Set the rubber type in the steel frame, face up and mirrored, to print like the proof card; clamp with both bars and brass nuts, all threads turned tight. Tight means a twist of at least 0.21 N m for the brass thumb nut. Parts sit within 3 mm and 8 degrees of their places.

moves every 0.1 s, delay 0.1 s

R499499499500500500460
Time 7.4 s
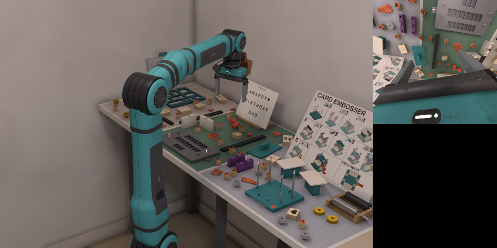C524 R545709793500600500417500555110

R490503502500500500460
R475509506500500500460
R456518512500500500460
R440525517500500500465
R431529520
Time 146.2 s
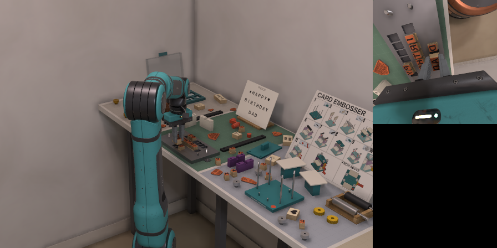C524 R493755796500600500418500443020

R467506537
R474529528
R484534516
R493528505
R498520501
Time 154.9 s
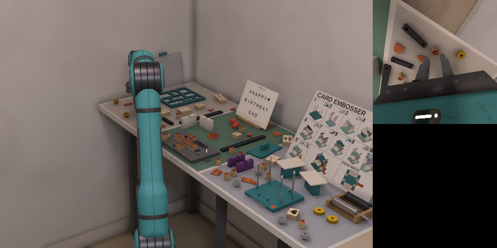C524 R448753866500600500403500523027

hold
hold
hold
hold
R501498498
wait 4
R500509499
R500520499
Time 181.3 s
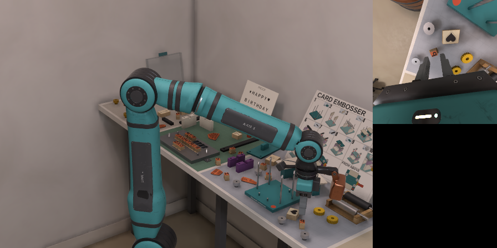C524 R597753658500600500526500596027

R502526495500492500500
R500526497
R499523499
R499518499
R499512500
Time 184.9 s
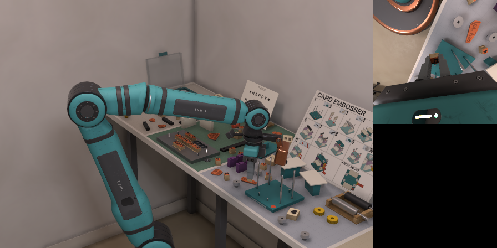C524 R556744701499600500525501597019

R465500567501504502500
R466499568501504501500
R467499568501505501500
R468499569502507501500
R468500570502509501500
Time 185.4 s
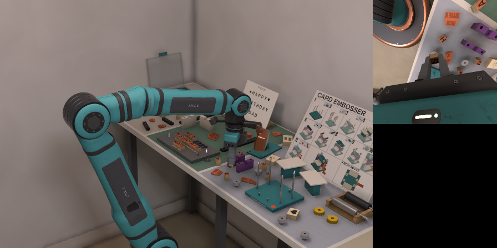C524 R542744728497600500531501595019

R468500572501510500500
R468500574501512500500
R468500576501514500500
R469500578501516500500
R470499578501518500500
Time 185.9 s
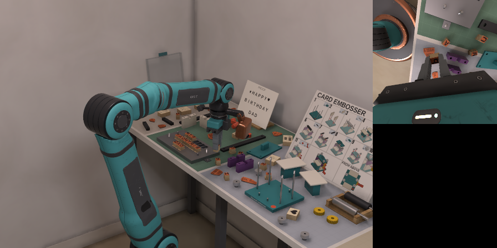C524 R530744757498600501545500589019

R470500579500521500500
R471500579500522500500
R471500579500523500500
R472505576500523500500
R474515570500521500500
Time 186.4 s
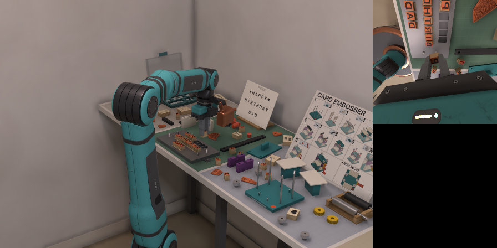C524 R518744788499600500569500573019

R479526559500518500500
R486532539500512500500
R493529521
R497520508501503500500
R499509503
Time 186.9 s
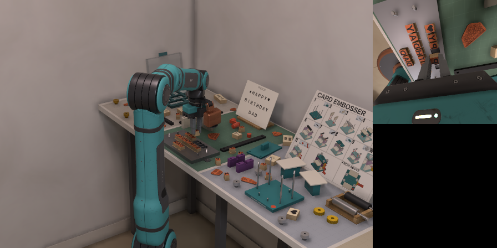C524 R512754807500600500581500558019

hold
hold
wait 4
R501499499
hold
hold
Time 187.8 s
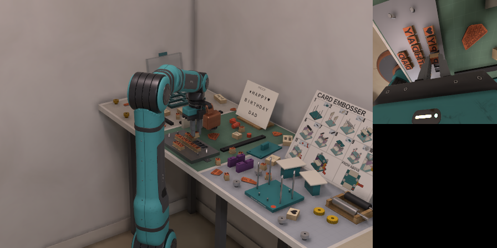C524 R512756807500600500582500557019

hold
R500506498
R500513498
R500516498
R500515498
R500512499
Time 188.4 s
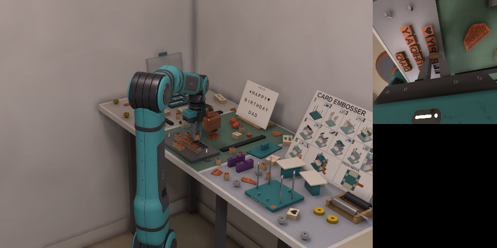C524 R512759807500600500582500557019

R500510499
hold
hold
hold
hold
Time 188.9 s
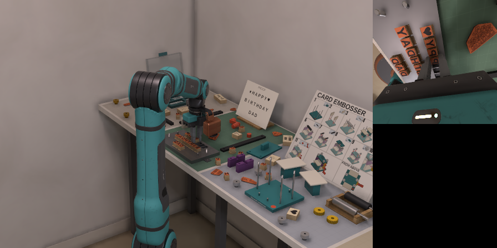C524 R512763807500600500582500557019

R500499499500500500510
R500499499500500500508
hold
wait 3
R500485498
R502470495500498500500
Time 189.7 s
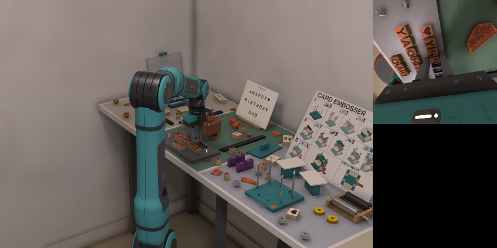C524 R512763807500600500582500557027

R508457483500488500500
R515454468500476500500
R523465451500462500500
R528479440500452500500
R531492434500446500500
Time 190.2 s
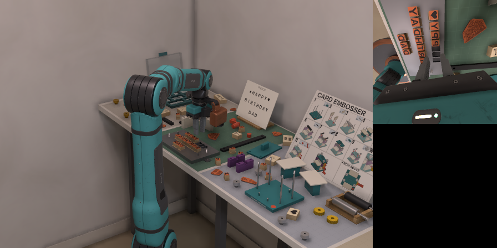C524 R516750799500600500568500573027

R532498433500445499500
R531502433500448499500
R530505436500453499500
R523510449500464499500
R516514465499475499500
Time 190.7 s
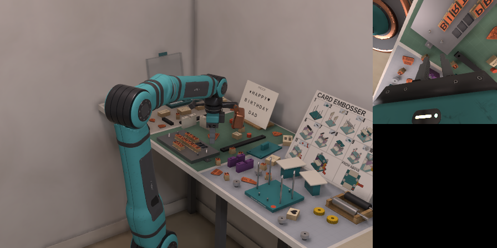C524 R529748773499600501502499600027

R509513481499486499500
hold
hold
hold
hold
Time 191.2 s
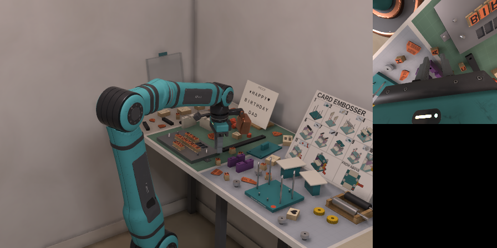C524 R533752764500600500479500598027

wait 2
R499510499
R499521499
R499527499
R499527499
R500522499
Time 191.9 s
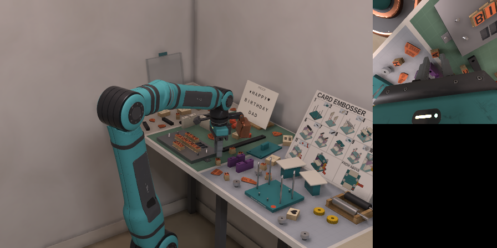C524 R533758764500600500479500598027

R500518499
R500511499
hold
hold
hold
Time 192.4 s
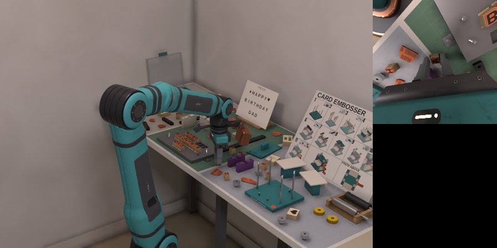C524 R533765764500600500479500598027

hold
R499499500500500500473
hold
hold
hold
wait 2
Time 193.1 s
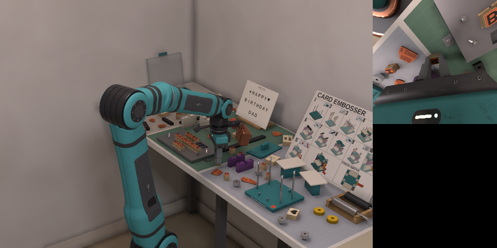C524 R533765764500600500479500598019

R500484499
R499469500500498500500
R496452507500489500500
R492445516500476500500
R487453528500461500500
R482468537500449500500
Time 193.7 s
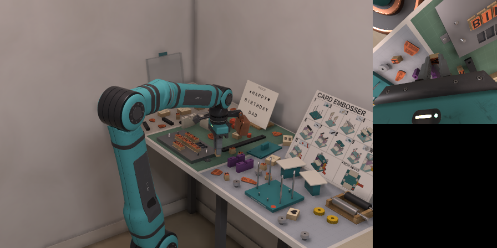C524 R532753766500600500469500595019

R480483541500441501500
R479493542500438501500
R480497541501436501500
R480499540501436501500
R480501541501436501500
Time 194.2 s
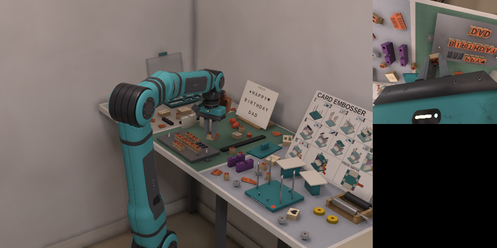C524 R525744782500600499411501546019

R479504542500437500500
R480514542500439500500
R481524538500444500500
R487530528500459501500
R492529516501475501500
